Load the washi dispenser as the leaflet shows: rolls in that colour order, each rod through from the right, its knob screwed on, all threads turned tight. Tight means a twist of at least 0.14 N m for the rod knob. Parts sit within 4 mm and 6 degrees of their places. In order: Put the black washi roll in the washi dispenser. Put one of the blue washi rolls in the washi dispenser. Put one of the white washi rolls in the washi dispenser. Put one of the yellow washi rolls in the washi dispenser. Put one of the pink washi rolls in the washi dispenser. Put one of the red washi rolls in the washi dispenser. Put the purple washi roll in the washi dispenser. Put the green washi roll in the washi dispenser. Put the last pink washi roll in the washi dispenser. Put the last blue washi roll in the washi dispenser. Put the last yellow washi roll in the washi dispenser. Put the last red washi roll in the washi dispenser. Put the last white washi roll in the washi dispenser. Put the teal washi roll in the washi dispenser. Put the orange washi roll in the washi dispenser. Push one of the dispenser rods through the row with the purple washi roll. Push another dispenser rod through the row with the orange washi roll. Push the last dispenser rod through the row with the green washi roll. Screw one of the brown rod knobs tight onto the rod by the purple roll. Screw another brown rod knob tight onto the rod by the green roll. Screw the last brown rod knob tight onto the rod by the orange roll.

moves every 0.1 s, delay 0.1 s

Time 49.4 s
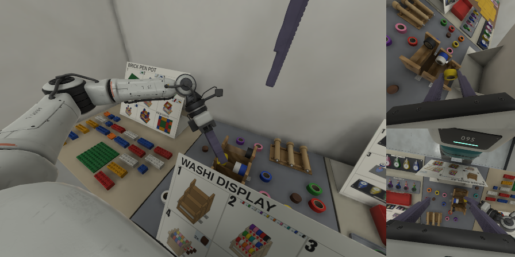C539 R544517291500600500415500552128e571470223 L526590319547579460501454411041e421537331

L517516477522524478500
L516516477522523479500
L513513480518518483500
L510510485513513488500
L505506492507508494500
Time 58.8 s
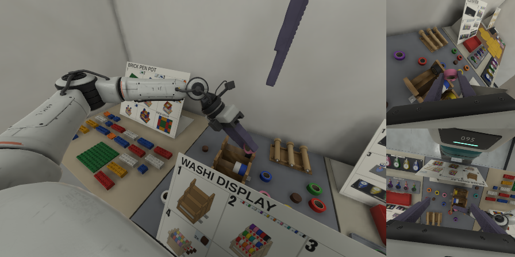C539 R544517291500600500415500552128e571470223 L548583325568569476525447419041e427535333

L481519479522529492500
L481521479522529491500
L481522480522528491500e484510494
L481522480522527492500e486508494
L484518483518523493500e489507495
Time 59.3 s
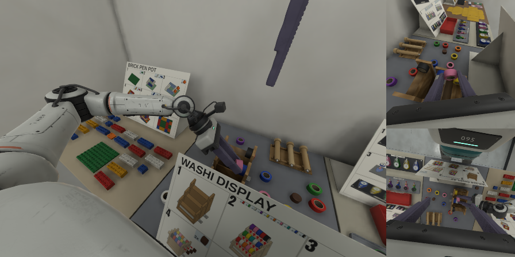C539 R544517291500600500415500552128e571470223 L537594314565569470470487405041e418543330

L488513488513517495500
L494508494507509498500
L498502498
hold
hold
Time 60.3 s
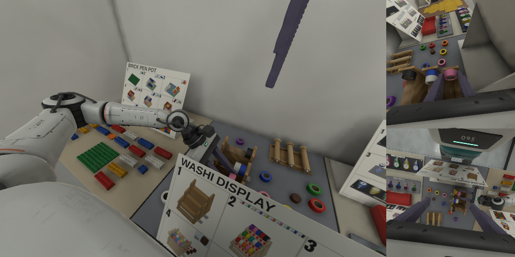C539 R544517291500600500415500552128e571470223 L533603308564570467447509416041e415546328

L500523500
L501518499
L501513499500500500510
L501507500500500500509
hold
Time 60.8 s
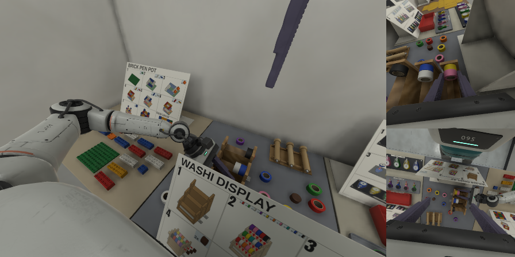C539 R544517291500600500415500552128e571470223 L533613308564569467447509416041e416551328

hold
hold
hold
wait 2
Le501493502
Le505481505
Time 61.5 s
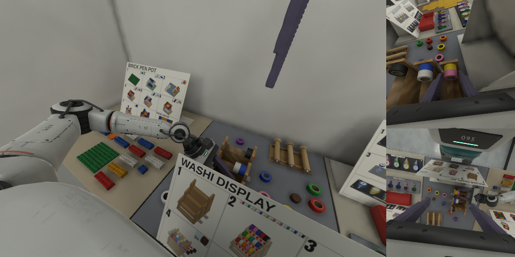C539 R544517291500600500415500552128e571470223 L533613308564569467447509416050e417550328

Le506478505
Le508476505
Le508475505
Re500502500 Le509477504
Le511476503
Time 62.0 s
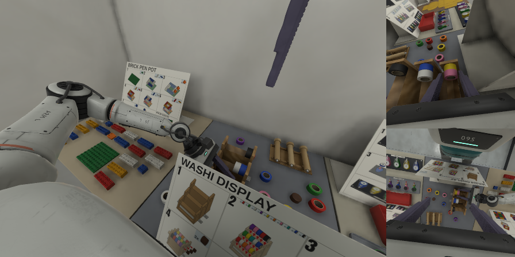C539 R544517291500600500415500552128e571470223 L533613308564569467447509416050e420539330

Le509479502
Le510481501
Le511480501
hold
Le505492501
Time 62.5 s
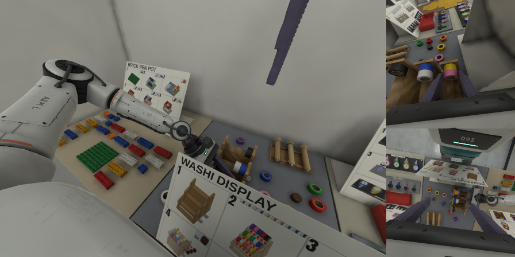C539 R544517291500600500415500552128e571470223 L533612308564569467447509416050e425528331

hold
hold
hold
L497487501499500501500
L496473501497499502507
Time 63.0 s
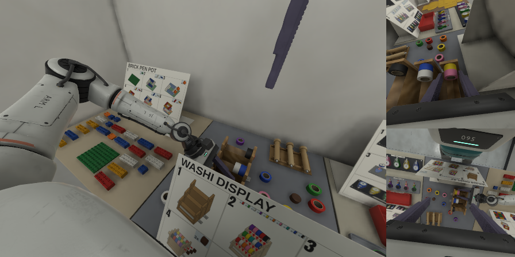C539 R544518291500600500415500552128e571470223 L533613308564569467447508416050e426527331

L505465499497499502500e497484495
L519464497497498502500e512481498
L536467495498497502500e531477501
L549472493499496501500
L554479491499495501500
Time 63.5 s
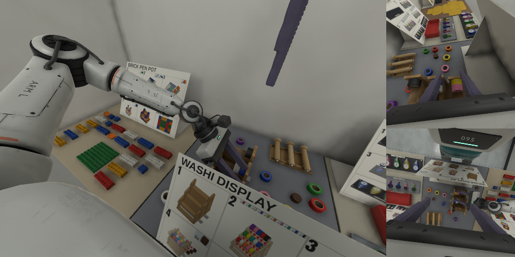C539 R544517291500600500415500552128e571470223 L544594306563570466450503413057e431516330

L556484492500494500500
L557493493500494500500
L557503493500494500500
L557514492500495500500
L555521493500495499500
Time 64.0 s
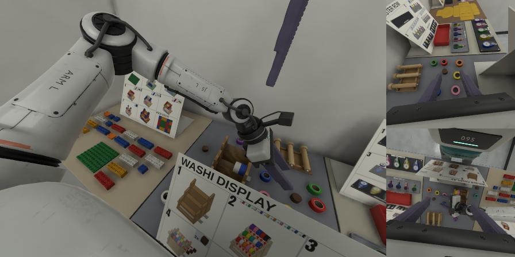C539 R544517291500600500415500552128e571470223 L574590301565571472459501409057e461508327

L552527493500494499500
L550531494500494500500
L548534495500495500500
L544535496500496499500
L535530496500496499500
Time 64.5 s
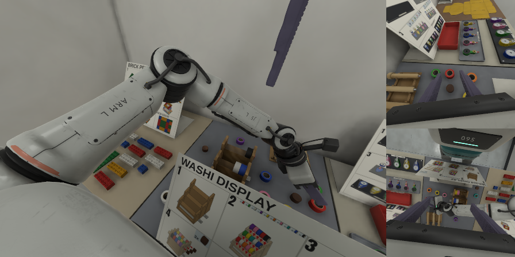C539 R544517291500600500415500552128e571470223 L602606297566571477468500405057e489520318

L526522498
L514512500501498500500
hold
hold
hold
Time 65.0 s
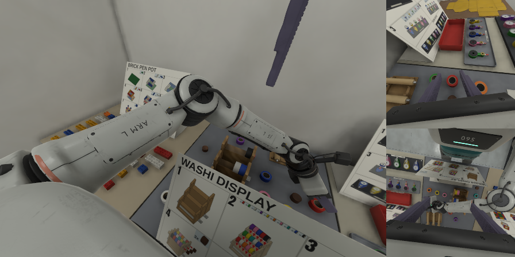C539 R544517291500600500415500552128e571470223 L612613296567571479471500404057e500531312

hold
hold
L499515500500500499500
L499528500
L499528500
L500520500
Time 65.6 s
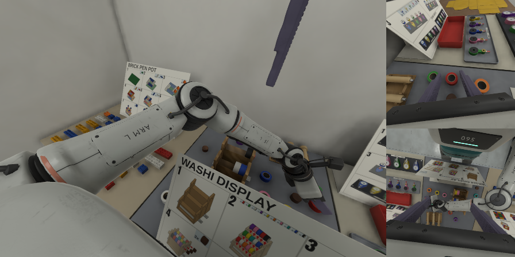C539 R544517291500600500415500552128e571470223 L611620296568571479471500404057e500536312

L500511499501500500500
hold
hold
L500500501500500500481
hold
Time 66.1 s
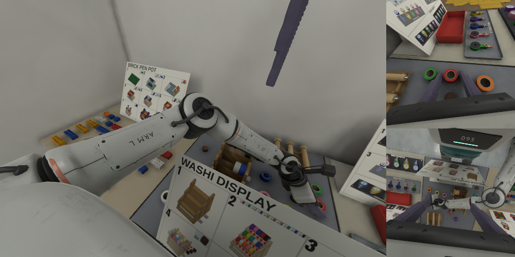C539 R544517291500600500415500552128e571470223 L611625296568571480471501404057e501540311

hold
hold
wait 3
L499500500500500500495
hold
L500500500
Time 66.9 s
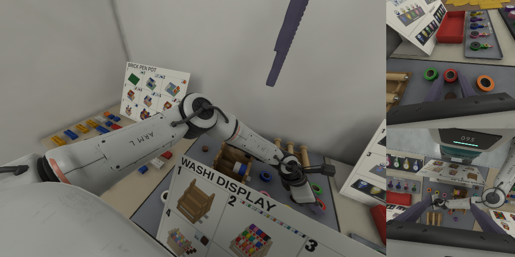C539 R544517291500600500415500552128e571470223 L611625296568571480471501404042e500540311

hold
L500498500
L499487500499499500500
L497474502497497501500
L489465508489490504500e491465506
L480462513481482507500e482461510
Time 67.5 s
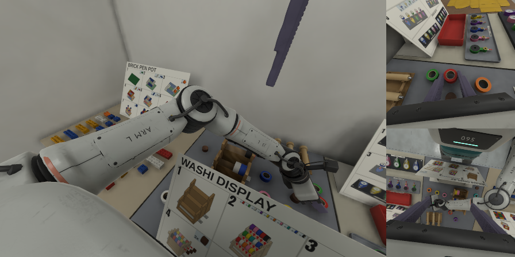C539 R544517291500600500415500552128e571470223 L611619296568571480473499404041e500534312

L475463517476478508500e477464512
L474466518474476509500e475469511
L474467519474476509500
L474469518475476509500
L473472518475476509500
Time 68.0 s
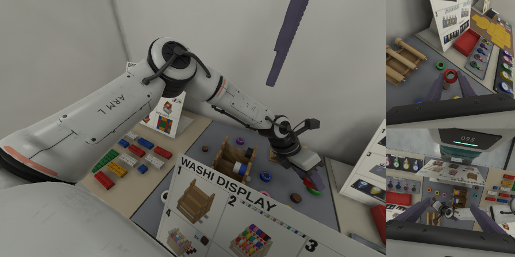C539 R544517291500600500415500552128e571470223 L598600305566571477516457411041e488515318

L474475518475475510500
L474479518475475510500
L474483518475476510500
L474487518475476510500
L474490519475475510500e478494506
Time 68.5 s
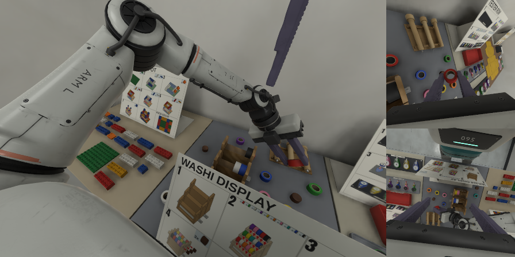C539 R544517291500600500415500552128e571470223 L583587315564572474559431458041e474504320

L474493519476475510500e475501510
L474496518476476511500e475506511
L474499518475476511500e477508510
L475501519475475511500e477510510
L474504519476475511500e477512510
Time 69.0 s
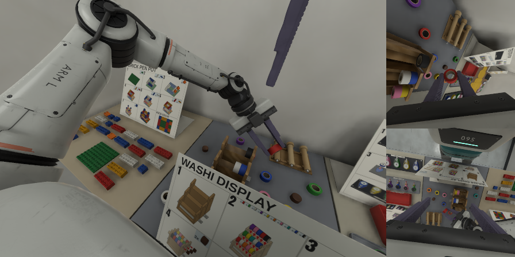C539 R544517291500600500415500552128e571470223 L569583326563572470577441523041e461504325

L474506518476476512500e478514509
L475507517476476511500e479516509
L476507517477477511500e479516508
L480505515481481509500e483516507
L485504511486486507500e487514505
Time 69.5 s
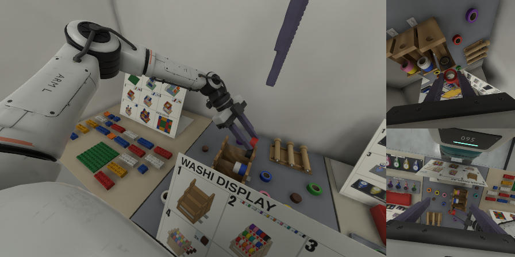C539 R544517291500600500415500552128e571470223 L555586336562571467563480575041e449512330

L493503505492492504500
hold
L500500500
hold
L500500500
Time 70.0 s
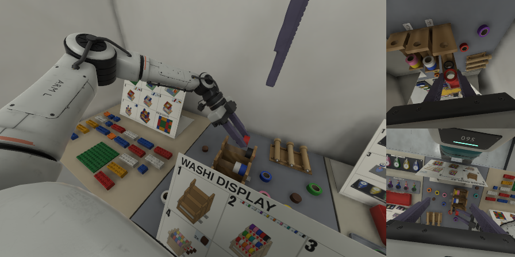C539 R544517291500600500415500552128e571470223 L551588339562571466553495585041e445515331

L501501499
L501503498501501500500
L501510498
L501519499
L501523500
L501522500
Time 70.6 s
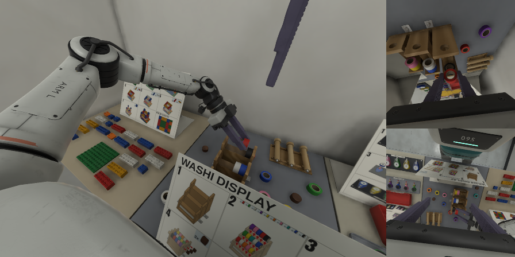C539 R544517291500600500415500552128e571470223 L552592338562571466554494584041e446518332

L501518499
L501513499500500500510
L500507500500500500508
hold
hold
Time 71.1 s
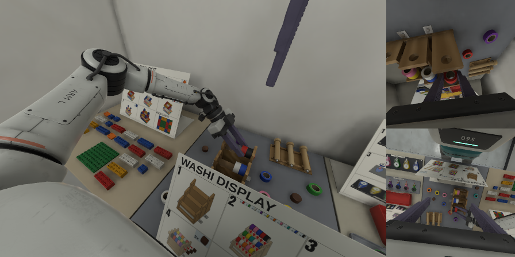C539 R544517291500600500415500552128e571470223 L552601338562571466554494584041e448522333

L500500500
hold
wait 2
L497488501
L496476504500499500508
L499471515499495501500
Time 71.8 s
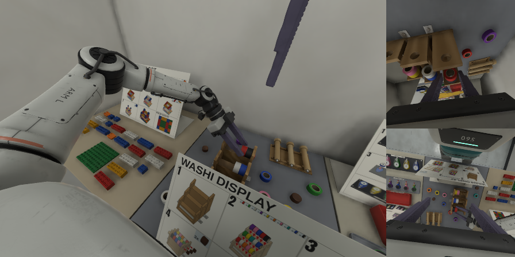C539 R544517291500600500415500552128e571470223 L551597338562571466553494584049e447521333

L505475528499491501500e502493498
L514490541499486501500e512504501
L520509547498483502500
L521524547498483501500
L519534543499484500500
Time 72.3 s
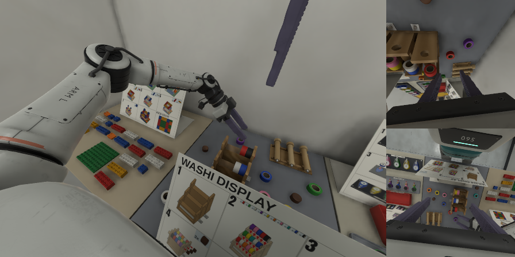C539 R544517291500600500415500552128e571470223 L558592357566572479533497594057e451520332

L516540539499485500500
L514541534499487499500
L512535527499489499500
L508526520500492500500
L505513510
